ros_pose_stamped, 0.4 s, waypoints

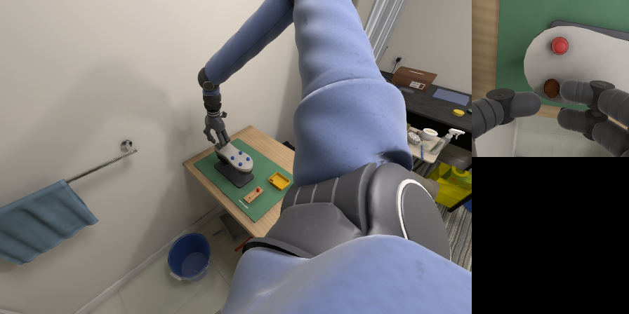R 693 -604 175, 0 0 -100, -100 2 0, 16, tips 0 -21 159, 15 18 160, -15 18 160. Base. Head -50 44. Camera 110 -72 847, 46 -55 -70, -76 -65 0
pose: {position: {x: 0.6925, y: -0.6039, z: 0.1754}, orientation: {x: 0.701, y: -0.713, z: -0.001, w: 0.001}}
gripper: {position: 0.0163}
thumb: {thumb_x: 0.0000, thumb_y: -0.0206, thumb_z: 0.1586}
index: {index_x: 0.0152, index_y: 0.0183, index_z: 0.1603}
middle: {middle_x: -0.0152, middle_y: 0.0182, middle_z: 0.1597}
base: {forward: 0.0000, left: 0.0000, turn_left: 0.000}
head: {pan: -0.868, tilt: 0.767}

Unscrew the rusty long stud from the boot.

pose: {position: {x: 0.6978, y: -0.6061, z: 0.1751}, orientation: {x: 0.363, y: -0.932, z: 0.001, w: 0.002}}
gripper: {position: 0.0167}
thumb: {thumb_x: 0.0000, thumb_y: -0.0205, thumb_z: 0.1586}
index: {index_x: 0.0152, index_y: 0.0187, index_z: 0.1604}
middle: {middle_x: -0.0152, middle_y: 0.0184, middle_z: 0.1599}
